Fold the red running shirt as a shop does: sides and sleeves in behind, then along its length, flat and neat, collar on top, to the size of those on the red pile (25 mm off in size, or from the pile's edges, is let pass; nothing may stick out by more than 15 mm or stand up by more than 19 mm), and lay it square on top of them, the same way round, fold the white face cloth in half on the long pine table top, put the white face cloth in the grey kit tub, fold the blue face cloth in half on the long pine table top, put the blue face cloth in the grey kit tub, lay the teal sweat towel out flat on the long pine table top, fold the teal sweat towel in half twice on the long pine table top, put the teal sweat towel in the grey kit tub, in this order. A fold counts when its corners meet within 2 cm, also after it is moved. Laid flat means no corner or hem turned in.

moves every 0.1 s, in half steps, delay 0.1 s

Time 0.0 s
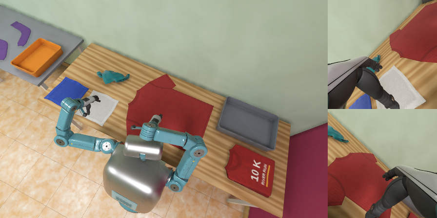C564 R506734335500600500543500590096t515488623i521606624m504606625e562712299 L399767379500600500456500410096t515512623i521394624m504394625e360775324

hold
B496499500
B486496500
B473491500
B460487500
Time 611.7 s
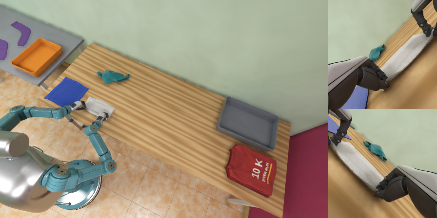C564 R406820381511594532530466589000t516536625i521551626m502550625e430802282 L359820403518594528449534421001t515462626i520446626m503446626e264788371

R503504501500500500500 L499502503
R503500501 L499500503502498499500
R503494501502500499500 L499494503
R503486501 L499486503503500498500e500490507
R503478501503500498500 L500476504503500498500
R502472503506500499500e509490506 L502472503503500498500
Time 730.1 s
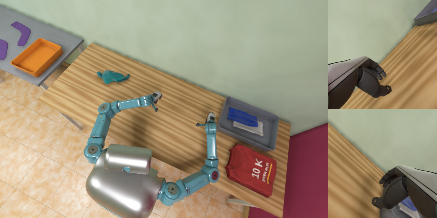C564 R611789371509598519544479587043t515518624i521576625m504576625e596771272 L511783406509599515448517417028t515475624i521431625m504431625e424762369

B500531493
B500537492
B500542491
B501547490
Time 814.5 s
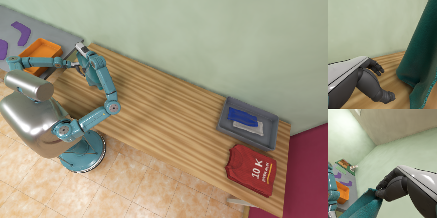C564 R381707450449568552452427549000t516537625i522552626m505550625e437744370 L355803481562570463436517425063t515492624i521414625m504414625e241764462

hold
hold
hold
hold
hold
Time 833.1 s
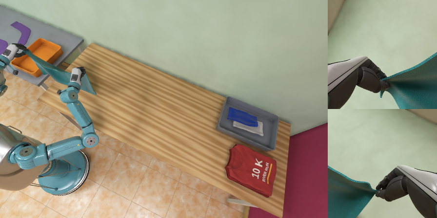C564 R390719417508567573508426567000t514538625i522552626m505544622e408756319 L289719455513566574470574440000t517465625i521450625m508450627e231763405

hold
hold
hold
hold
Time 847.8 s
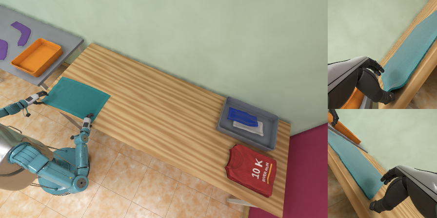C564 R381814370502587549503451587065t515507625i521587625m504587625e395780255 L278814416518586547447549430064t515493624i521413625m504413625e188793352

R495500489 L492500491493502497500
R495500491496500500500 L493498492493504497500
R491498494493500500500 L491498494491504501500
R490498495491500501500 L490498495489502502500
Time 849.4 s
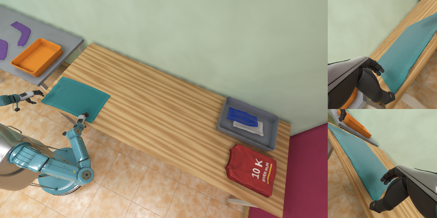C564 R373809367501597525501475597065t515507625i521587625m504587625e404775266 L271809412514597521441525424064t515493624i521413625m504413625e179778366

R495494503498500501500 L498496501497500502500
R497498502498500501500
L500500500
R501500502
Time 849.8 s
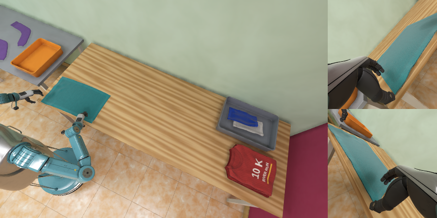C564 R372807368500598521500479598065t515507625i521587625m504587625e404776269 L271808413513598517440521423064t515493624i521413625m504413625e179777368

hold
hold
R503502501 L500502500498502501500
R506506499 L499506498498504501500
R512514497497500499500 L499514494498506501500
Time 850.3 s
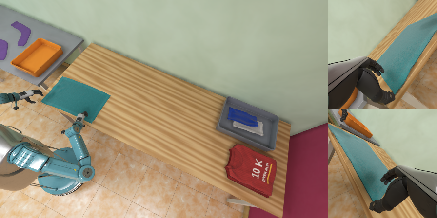C564 R372807368500598521500479598065t515507625i521587625m504587625e404776269 L270808413513598517439521423064t515493624i521413625m504413625e179776368

R518520499 L499520491498510501500
R520524497497500499500 L499522491498514501500
R520526497 L498524492498514501500
R516524500497500502500 L499526494497514502500
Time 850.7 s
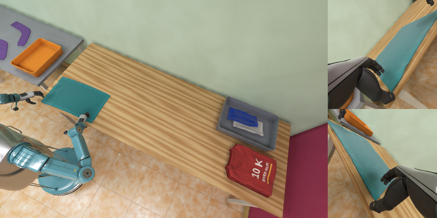C564 R375811368501598520500480598065t515507625i521587625m504587625e404775268 L270811411513598515435520427064t515493624i521413625m504413625e177775367

R510524501496500500500 L500524496497514502500
R504524500 L499522498498510501500
R502522499 L499522498
R500520500 L500522500
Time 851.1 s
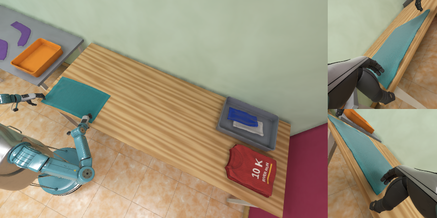C564 R378816367501598517500483598065t515507625i521587625m504587625e404775267 L270816410513598512427517434064t515493624i521413625m504413625e176773367

R500520500 L500520500
R500518500 L500518500
R500514500 L500514500
R500508500 L500510500
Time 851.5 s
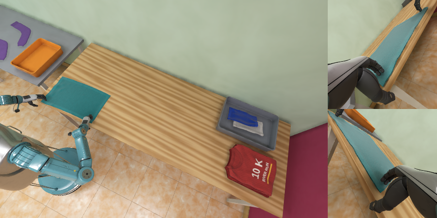C564 R378821367501598517500483598065t515507625i521587625m504587625e403777267 L270821410513598512427517434064t515493624i521413625m504413625e176774366

R500506500 L500506500
hold
hold
hold
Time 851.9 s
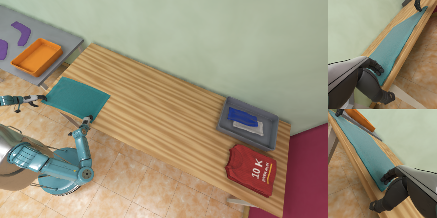C564 R378822367501598518500482598065t515507625i521587625m504587625e402777266 L270822410513598512427518434064t515493624i521413625m504413625e177775365

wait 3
L501502502
hold
hold
Lm500500501
Rm499499501
R500502500503500501500t500504499i500494500m500495500 L500502500502500499500t500494500i500506500m500505500
R496502498507500500500t500504500 L499504498504500495500
R496504493510500501500t500504500i500494501m500495500 L501506497506500491500t500494500i500506500m500505500
R493504492512500500500t500505500i500495500m500495500 L500506496508500490500t500495500i500506500m500505500
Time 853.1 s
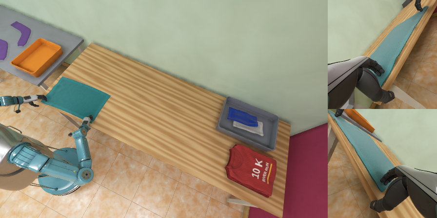C564 R378822367501598520500480598059t515510624i521583625m504584625e402778265 L270822410515598514427520434057t515489624i521417625m504416625e176775364

R492504491512500500500i500495500m500495500 L499504494509500492500t500496500m500505500
R490504487512500500500t500504500i501495500m500495500 L499504491508500493500t500496500i500505500m500505500e491500482
R492502486512500500500t500504500i501495500m500495500 L499504491506500491500t500497500i500505500m500505500
R492502486512500500500t500504500i500495500m500495500 L499504491508500490500t500496500i500505500m500505500
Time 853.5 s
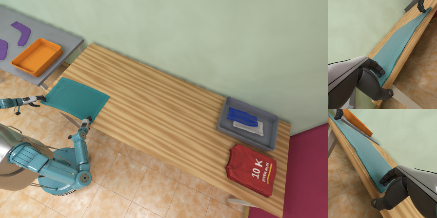C564 R376823366500596527500473596050t515514624i521578625m504580625e399778260 L270823410520596519429528436048t515484624i521421625m504420625e175776360

R492502486512500500500t500504500i500495500m500495500 L499504491508500490500i500505500m500505500
R491502485512500500500t500504500i500495500m500495500 L499502491506500491500t500497500i500504500m500505500
R492502486512500500500t500504500i500495500m500495500 L499502494506500491500t500497500i500505500m500505500
R493502488512500500500t500504500i500494500m500495500 L499502494508500490500t500497500i500505500m500505500
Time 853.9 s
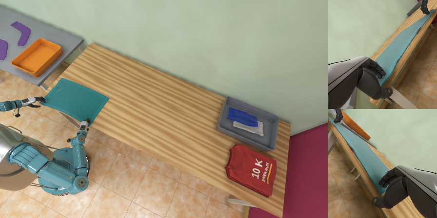C564 R374823363500593536500464593040t515518624i521573626m504575625e395779253 L270823408526593524431536437040t516480624i521426625m504425625e173777355

R495502491512500500500t500504500i500494500m500494500 L501502495508500490500t499496500i500505500m500505500
R494500494512500500500t500504500i500494500m500494500 L502502496508500493500i500505500m500505500
R496500498512500500500t500504500i500494500m500494500 L502502499508500493500t500496500i500505500m500506500
R498502501512500500500t500505500i500493500m500494500 L501502502508500490500t500496500i500505500m500506500
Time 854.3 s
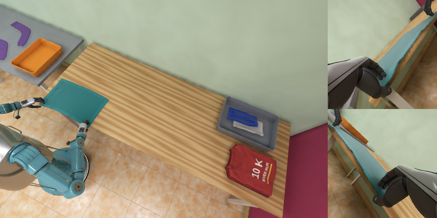C564 R373823361500589545500455589028t516523624i521566626m504568626e390780248 L271823407533589530434545440030t515476624i521432625m504431626e173779348

R499500503509500499500t500505500i500493500m500494500 L504500502506500491500t500496500i500506500m500506500
R500498504t500505500i500492499m500493499 L504500502t500496500i500506499m500506499
R501498506t499505500i500492499m500493499 L505500504t500496500i500506499m500507499
R500498507t499505500i500493499m500494499 L505498504t500496500i500506500m500507499
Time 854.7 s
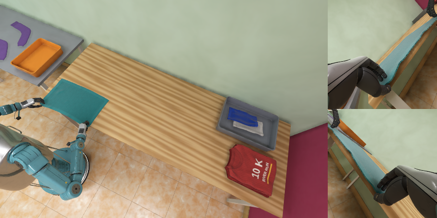C564 R372822362501586550500450586018t516528625i521560626m504563626e387782247 L271822408537586534436551442021t515473624i521437626m504436626e174782344

Rt500505500i500494500m500494500 L503498505t500496500
R500500504t500506500i500494499m500495500 L502498503t500496500i500505500m500506500
R500500504t500506500i500493499m500494500 L502500503t500496500i500506500m500505500
Rt500508499m500493499 Lt500496500i500506500m500506500
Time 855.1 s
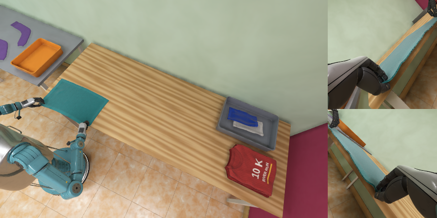C564 R372822363501586550499450586007t515533625i522553626m504557626e387783248 L272822408538586534436551442010t515468624i521443626m504442625e175782345

Rt500503499m500492499 Lt500495500i500507499m500507499
Rt500511497i499494498m501495498 Lt500494500i500508498m500502499
Rt501522493i498487495m501492495 Lt500493500
Rt502532487i497481491m501489493 Lt500491499i499503499
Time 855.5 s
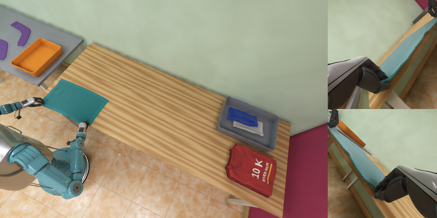C564 R372821363501586551499449586004t516533626i522550626m503553628e388783248 L273821409538586534436551442005t515466625i522447626m504445627e175782346

Rt503534485i496479490m501487493 Lt500490497i499507497m501505498
Lt501480492i498515494m501510496
Lt503470486i497522490m501513494
Lt503467485i496522489m501513494
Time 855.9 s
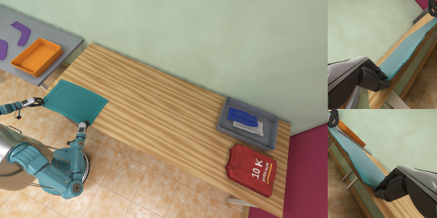C564 R372821363500586551499449586001t516535625i521550626m503552626e388783248 L273821409538586534436551442002t516464626i522449626m504446626e175782346

Rm502489494
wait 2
L500504500
R503502501
R501500502498502501500 L500502500
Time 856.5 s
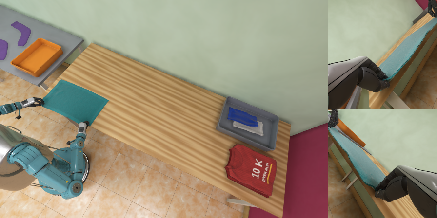C564 R372821363501586551499449586001t516536625i521550626m503552626e388783248 L273821409538586534436551442000t516463625i522449626m506448625e175782346

R501496502 L500498500498498504500
R501492502498500501500 L501494502
R502490503497500499500 L501490502
R500486504497502499500 L499486503498500501500
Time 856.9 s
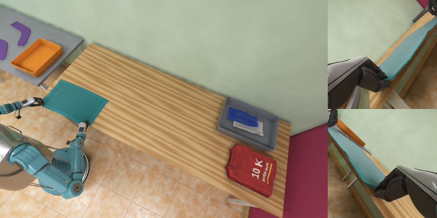C564 R373820363500587550500450587000t516536625i521550626m503551626e388782248 L273821409536587534436549441000t516463625i522449626m506449625e175782347

R500484504497502499500 L499484503497498502500
R501482506496502500500 L502482503
R502478508e525486515 L505478504498498504500
R503476510496500500500e528486518 L502476508498498504500
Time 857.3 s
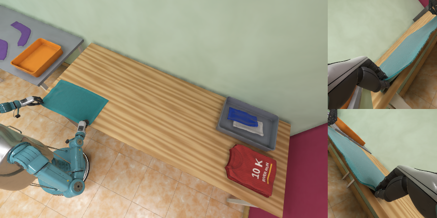C564 R373817364501588547501453588000t516536625i521550626m503551626e390782250 L273817409535588533436548440000t516463625i522449626m506450625e174780349

R505474511496500500500e523488519 L503474510496498505500
R505470511494502501500e522490521 L503470510496498505500
R505470511494502501500e522490524 L505470509498498504500
R502480508e515494517 L503480505
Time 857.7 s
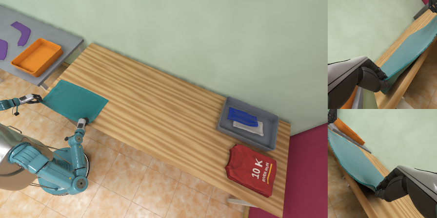C564 R374812366501589545502455589000t516536625i521550626m503551626e396779254 L273813411532590531435544438000t516463625i522449626m506450625e174778355

Re506496506
hold
hold
hold
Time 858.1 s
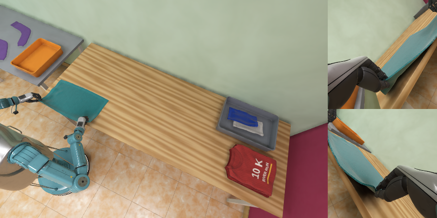C564 R374809367501590543502457590000t516536625i521550626m503551626e398778256 L274809411530590531435543437000t516463625i522449626m506450625e174777357

hold
R503484510493504500500 L503484510493496504500
R507468519487506501500 L508466516489494509500
R511458526482506501500 L512456523487494513500
R513456525482508501500 L511456526487494513500
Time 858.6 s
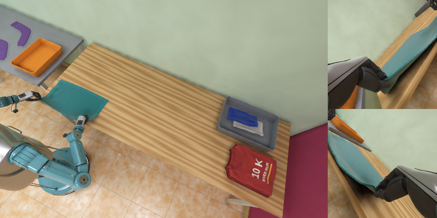C564 R375806369502592539505461592000t516536625i521550626m503551625e400778261 L274806413527592528436539434000t516463625i522449626m506450625e176776362

R512454528482508501500 L513456529487492513500
R513460529482508501500 L514460531487492513500
R515470533482506501500 L515468533487494513500
R515478533482506501500 L515478533487494513500
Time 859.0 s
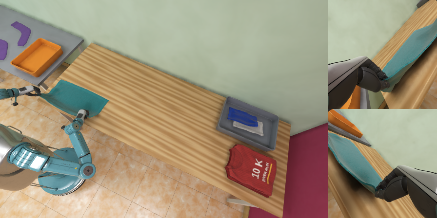C564 R377797374503597526510474596000t516536625i521550626m504551625e405777275 L276797419517597520436526427000t516463625i522449626m506450625e184777375

R515486533482508501500 L515488533486492511500
R516496535480508503500 L516496535486492511500
R517500536481506504500 L517500536486492511500
R518500538483506503500 L518502538486494511500
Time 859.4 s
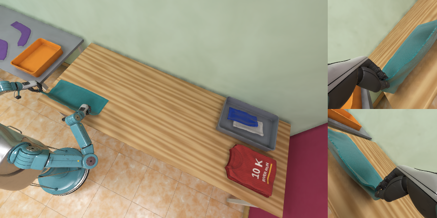C564 R380794381502599512515487598000t516535625i521550626m504551625e405778290 L279794425508599510439513422000t516463625i522449626m506450625e195778385

R517502539483508503500 L517502539486494511500
R517502539482508501500 L517502539486492511500
R517502539482508501500 L518502538487492510500
R516504537483508503500 L517502536487492510500
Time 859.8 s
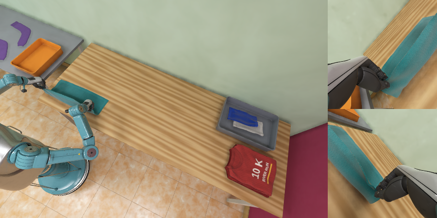C564 R384795389500600499521501598000t516535625i521550625m504550625e403777304 L283795433499600499442499419000t516463625i522449626m506450625e206777392

R515508536486506504500 L516506535487494510500
R516512535488504503500 L518512534488496507500
R516518535488504503500 L516518535490496506500
R516522535488506503500 L516522535490494506500
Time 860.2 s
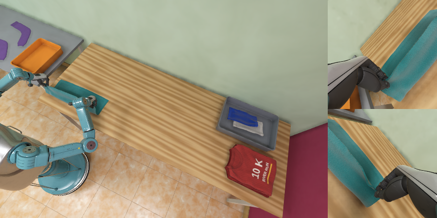C564 R387796396497599488525513596000t516535625i521550625m504550625e401775314 L286796440493599489446487417000t516463625i522449626m506450625e216775397

R515526533488506503500 L515526533490494506500
R515528533488504503500 L514528531490496506500
R514526531489504502500 L513526529491496508500
R512524528489504502500 L512524528492496507500
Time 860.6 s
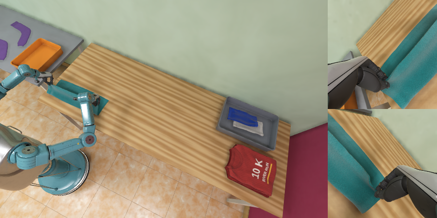C564 R390801402494597478528523593000t516535625i521550625m504549625e397773323 L289802447489597481450478416000t515463625i522450626m506450625e224773400

R513522525492504502500 L511522526493496504500
R512520523 L510522524
R508518521498502501500 L511518522498498501500
R509516518497502499500 L509516518498498501500
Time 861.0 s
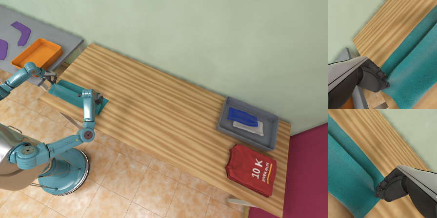C564 R393806408491596473529529591000t516535625i521549625m504549625e394771329 L291806452486596475453471416000t515463625i522450626m506450625e231771401

R508514516 L508514516498500501500
R506514513498500501500 L504514514498500501500
R505512511498500501500 L505512511
R505510511 L503510510498498501500
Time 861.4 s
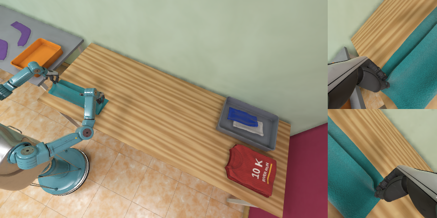C564 R394809411491595471530530590000t516535625i521549625m504549625e392770332 L293809455485595474454470417000t515463625i522450626m506450625e235770402

R505508509 L503508510
R504506507498502501500 L502506508
R503506505 L503506505
R500504504
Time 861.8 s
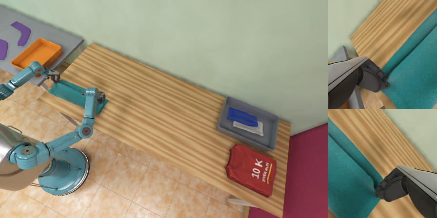C564 R395811413490595470530532590000t517535625i521550625m504549624e390769334 L294811457485595472455468417000t515463625i522450626m506450625e237769402

L501502502498500501500
R501502502 L501502502
hold
hold
